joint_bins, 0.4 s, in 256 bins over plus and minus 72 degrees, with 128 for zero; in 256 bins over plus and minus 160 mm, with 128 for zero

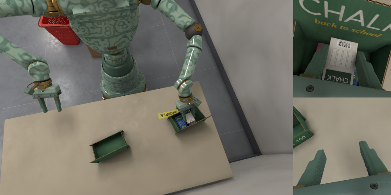R joints -34 131 18 126 52 -50 -60, 523 -329 218, 70 -9 -71, -14 -99 -2, 57. L joints 74 45 -82 75 57 -60 -105, 675 354 94, 64 15 -75, 22 -98 0, 45. Torso joints 346. Base. Camera 844 59 1010, -34 9 -94, 21 98 1

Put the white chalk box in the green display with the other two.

128 128 128 128 128 128 128 133 127 126 128 124 127 131 126 99 128 128 128 128
